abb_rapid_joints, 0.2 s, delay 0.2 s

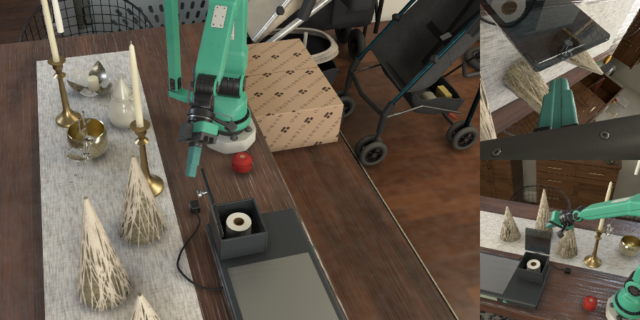R joints -19 -5 126 8 48, 447 152 267, 73 25 -64, 24 79 57, 0. Camera 1337 771 1264, -66 -36 -66, -50 87 3
MoveAbsJ [-18.8,-5.0,126.4,8.5,48.0], vmax, fine, tool0;
g_MoveTo 0.0;

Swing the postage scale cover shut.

MoveAbsJ [-22.9,-5.5,132.2,3.1,48.0], vmax, fine, tool0;
